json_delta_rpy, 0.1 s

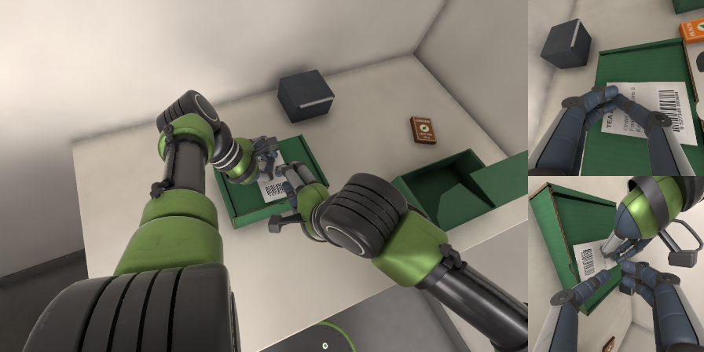R 517 -27 154, 83 6 -55, 55 3 84, 15, tips 0 -16 145, 12 16 147, -12 16 147. L 603 -26 97, 29 -66 -69, -93 -4 -35, 0, tips 0 4 143, 12 -5 146, -12 -5 145. Base. Camera 304 125 636, 43 -20 -88, -32 -95 6

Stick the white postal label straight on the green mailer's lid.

{"right": {"position": {"x": -1.1, "y": -0.5, "z": 0.8}}}
